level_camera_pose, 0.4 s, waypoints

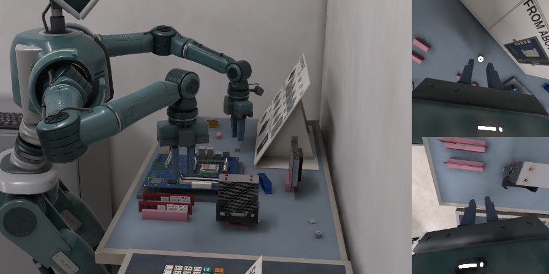R -50 554 1340, 0 100 0, 97 0 22, 21. L 103 654 1884, 0 100 1, 41 0 -91, 29. Base. Camera 708, 0 33 94, 100 0 0
R487638585500600500597500522021 L526663721500600501541500409029 B500500500

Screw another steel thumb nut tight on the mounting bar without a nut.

L526673721
